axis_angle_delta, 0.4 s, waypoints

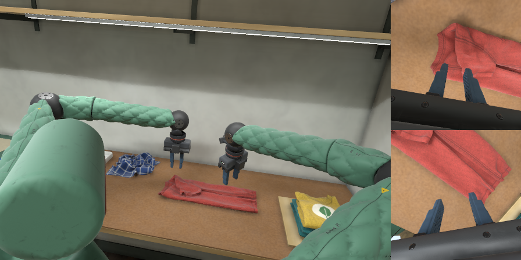R 766 -31 151, 19 8 -98, 93 -34 15, 45. L 771 230 123, 0 0 -100, 41 -91 0, 28. Base. Camera -99 -338 680, 82 46 -35, 51 -86 7

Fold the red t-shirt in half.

right position: -4.9 13.5 -2.7; rotation: 0.12 0.15 -0.98 26.0; gripper: 5.0
left position: 2.8 2.6 -1.1; rotation: -0.37 0.78 -0.50 2.7; gripper: 5.0
base: 0.0 0.0 0.0
